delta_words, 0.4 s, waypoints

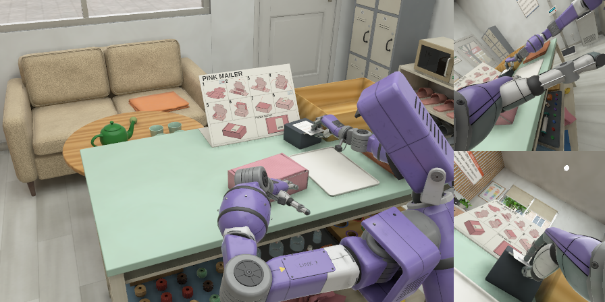R 351 780 1575, -41 65 64, -34 -76 55, 9, tips 15 33 124, 21 58 125, 4 57 126, -12 60 121. L 142 755 1008, 9 98 15, -53 17 -83, 96, tips 122 -1 31, 26 -141 100, 4 -150 105, -17 -143 100. Base. Camera 1679, 0 48 88, 100 1 0

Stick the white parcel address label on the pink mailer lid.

R right 0 close 9t500503500i500495500m500498499r500492500 L right 0t500500499i500501501m500500500r500500500 B500500500
